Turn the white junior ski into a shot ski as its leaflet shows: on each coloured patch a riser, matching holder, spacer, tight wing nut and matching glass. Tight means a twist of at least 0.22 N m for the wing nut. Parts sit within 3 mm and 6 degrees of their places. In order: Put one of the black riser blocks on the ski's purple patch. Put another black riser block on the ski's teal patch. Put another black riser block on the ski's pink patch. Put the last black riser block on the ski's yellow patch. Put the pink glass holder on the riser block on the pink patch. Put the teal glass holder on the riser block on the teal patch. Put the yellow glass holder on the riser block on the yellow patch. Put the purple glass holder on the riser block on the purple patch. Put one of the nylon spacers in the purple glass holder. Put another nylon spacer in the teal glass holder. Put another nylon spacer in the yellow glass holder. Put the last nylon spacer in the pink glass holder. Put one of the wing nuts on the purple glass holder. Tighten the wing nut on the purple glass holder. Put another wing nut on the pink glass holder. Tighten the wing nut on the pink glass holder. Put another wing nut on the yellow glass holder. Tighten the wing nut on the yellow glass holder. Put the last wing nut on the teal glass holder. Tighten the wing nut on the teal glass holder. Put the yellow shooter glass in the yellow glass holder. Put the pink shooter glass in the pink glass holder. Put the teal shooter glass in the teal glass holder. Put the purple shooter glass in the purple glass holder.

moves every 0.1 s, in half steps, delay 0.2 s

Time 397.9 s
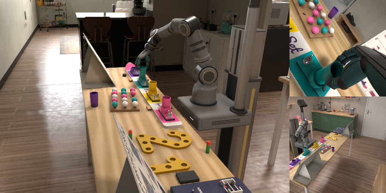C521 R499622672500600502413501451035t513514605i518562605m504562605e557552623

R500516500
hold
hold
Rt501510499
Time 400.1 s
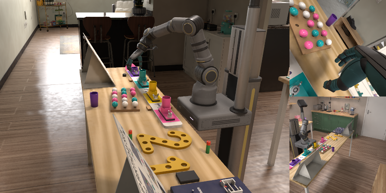C521 R486618655501600502413501450049t513508605i518570605m504570605e560550618

R417500384
R417500382e469518457
R417500384
R417500382
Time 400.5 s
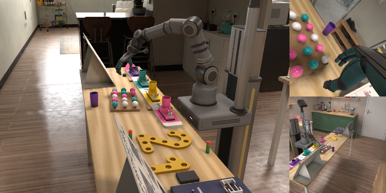C521 R472618636501600501413501450049t513508605i518570605m504570605e559551613

R417500384498500502500
R417500384
R417500384498502502500
R417502384
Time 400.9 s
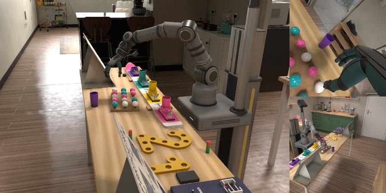C521 R459618617501600501413501450049t513508605i518570605m504570605e552555606

R422506390
R430510398
R442516417
R457522441
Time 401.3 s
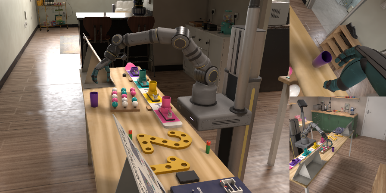C521 R445619599501600501413501451049t513508605i518570605m504570605e544562599

R473524465e478530482
hold
R496508494
hold
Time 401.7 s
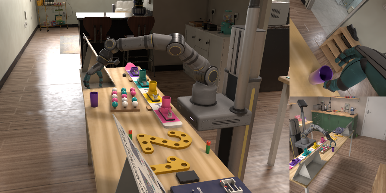C521 R438622589500600501413501451049t513508605i518570605m504570605e537570596

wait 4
R500498502
hold
hold
R500514502
R500530502
R500546502
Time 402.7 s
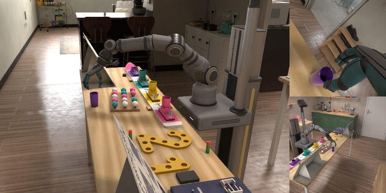C521 R438623589500600500413500451049t513508605i518570605m504570605e537570595

R500548502
R500542500
R500534500t500503500i500497500m500497500
R500522500t500505500i500495500m500495500
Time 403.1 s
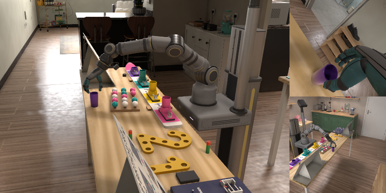C521 R438629589500600500413500451049t513508605i518570605m504570605e536571595

R500512502m500495500
Rt500505500i500495500m500495500
Rt500504500i500495500m500495500
Rt500504500m500495500
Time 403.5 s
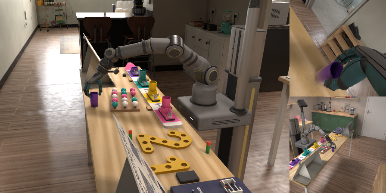C521 R438633589500600500413500451042t513512605i518566605m504566605e536572594

Rt499500500i499500500m500499500
Rt500505500i499498500
Rt500509498i499496499m500499499
R500486502498502500500t501512498i500494499m500497499
R500464502498504500500m500496499
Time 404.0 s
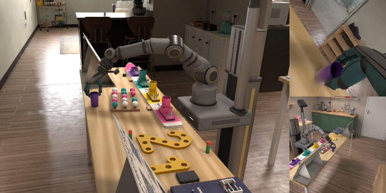C521 R438633589500600500413500451038t513513605i518563605m504563606e536572594

R506434516500508500500t501511498i500492499m500494499
R515410534500512500500t501509499i500493499m500495499
R529408563500516500500t500507499i500494499m500496499
R542420591500520500500e542452519
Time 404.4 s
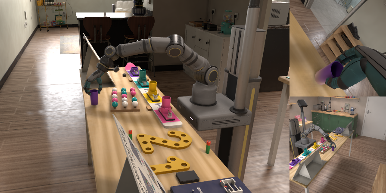C521 R438629589500600500412500453035t513515604i518563605m503563605e537571595

R553444615500520498500e547452523
R557466627500522498500t501509498
R559482633500520498500t501511498i500494499m500496499
R559492635500522500500t501512498
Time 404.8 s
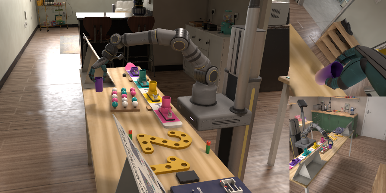C521 R444616601500600500408500462035t513514604i518562605m503563605e543563597

R559498637500520500500i499493499
R557500635502520500500
R555500637502520498500t501510499i499494499
R553500637502522498500t500508499i500495499e509490532
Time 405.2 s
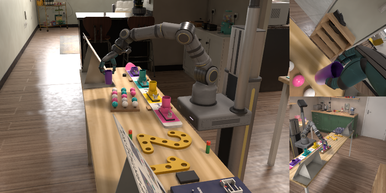C521 R454613623499600499404499473035t513515604i518562605m503563605e550557604

R551498639500522498500m500497499e501494530
R549500639500522500500e493500530
R547500639500520500500
R545500639500520500500
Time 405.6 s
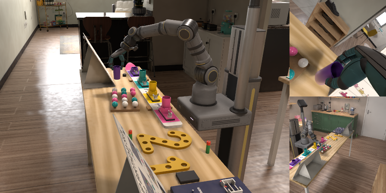C521 R463614645500600500401500484035t513514604i518562605m503563605e553554609

R541500639500520498500t501510499
R539500641500522500500t501511498i500494499m500496499
R535500641502522500500t501512498i500493499
R533498643502522500500
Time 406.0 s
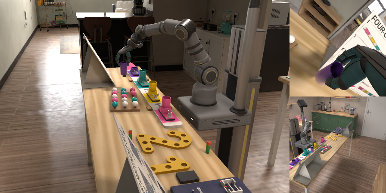C521 R471614667500600499400500496035t513514604i518562605m503563605e550555616

R531500643502520500500e457540567
R529500643500522500500
R527502643500522500500
R527502643500522500500
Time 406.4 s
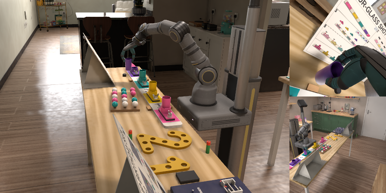C521 R477613691500600500400500508035t513515604i518562605m503563605e544560625

R527506637502520500500
R525510627502518500500
R520518602502516502500
R514528570
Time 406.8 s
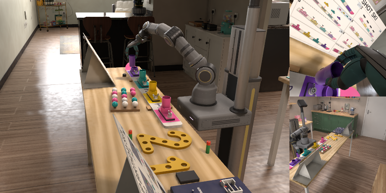C521 R482614714501600499402501520035t513515604i518562605m503563605e539569641

R507530540500508502500
R502520518t501509499i499494499
Rt501508499i499495499
hold
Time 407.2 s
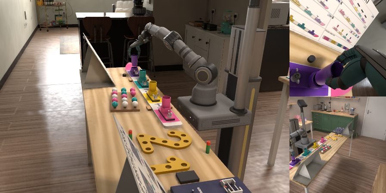C521 R485618728500600500404500527035t513515604i518562605m503563605e540576651

hold
Rt500508499m501497500
hold
hold
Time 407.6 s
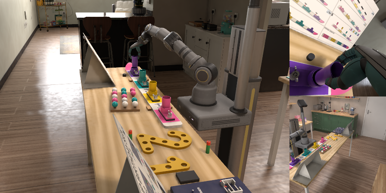C521 R485619729500600499404500528035t513514604i517562605m503563605e540577652

R498500496
hold
hold
hold
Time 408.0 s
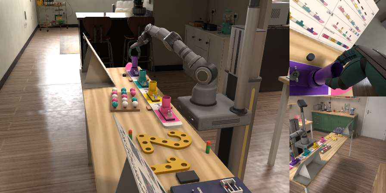C521 R485619729500600500404500528035t513514604i517562605m504563606e540577652

R500498500
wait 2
R498504498502500498500
R496510496504500498500
R496518496
R498524498502500498500
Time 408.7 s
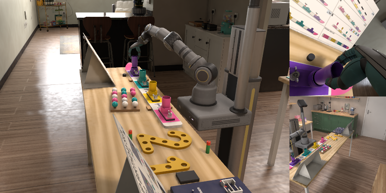C521 R485619728500600500404500528035t513514604i517562605m504563606e540576652

R498528500
R500532500
R498530500e490510496
R500526498
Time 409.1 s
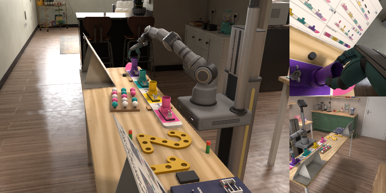C521 R484623728501600501404501528035t513514604i517562605m504563606e539577651

hold
hold
R500502500
hold
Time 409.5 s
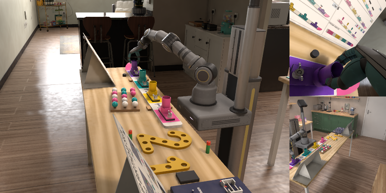C521 R484627728502600501404501528035t513514604i517562605m504563606e537578650

hold
R500500500500498500500t500505500i500498500m500498500
Rt500501500i500500501m500500501
R500500500500496500500t500499500i500501500m500501500
R498498500t500499500i500502500m500502500
Rt500498500m500503500
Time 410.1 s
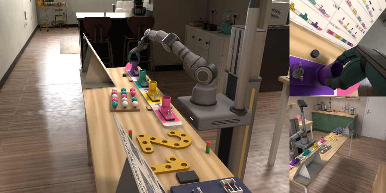C521 R484627728501600501404501527037t513513605i518563606m504563606e537578650

R498492500t500501500i500499500m500500499
R500474498t500495500i500505500m500506500
R502448498t500490500i500511500m500511500
R506416494t500485500i500517500m500516500
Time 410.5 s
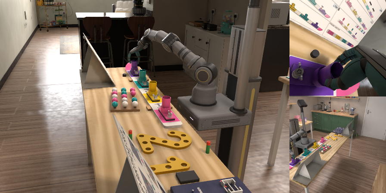C521 R484627728501600501403501526039t513512605i518564605m504565606e538578651

R514396486t500485500i500517500m500516499
R537394465t500489499
R559406445
R576432426m500502500e532416409
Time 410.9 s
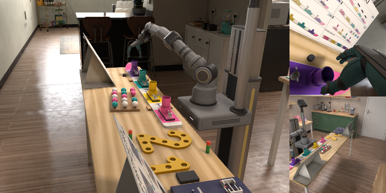C521 R485614727501600501403501526073t512496605i518583606m504582605e540575651

R584456420t500499500
R578476426
R567486436
R543494459
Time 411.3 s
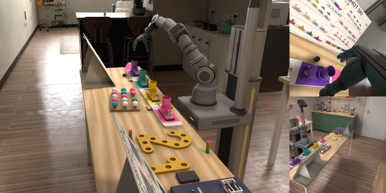C521 R497603716501600502403500526080t512493604i518585605m504586605e545563639

hold
hold
hold
hold
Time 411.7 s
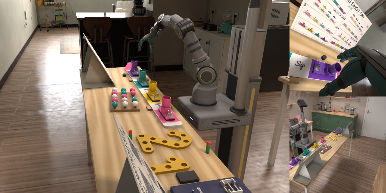C521 R504601709501600501403501526080t512493604i518585605m504586605e552555630

hold
hold
hold
hold
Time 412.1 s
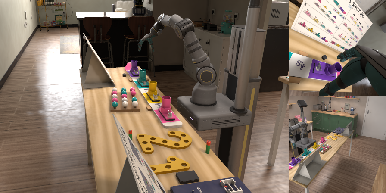C521 R504601709501600501403501526080t512493604i518585605m504586605e552555630

hold
hold
hold
hold
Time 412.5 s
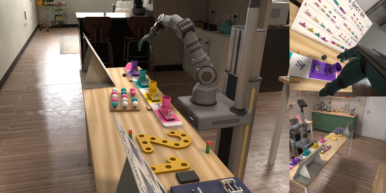C521 R504601709501600501403501526080t512493604i518585605m504586605e552555630

done
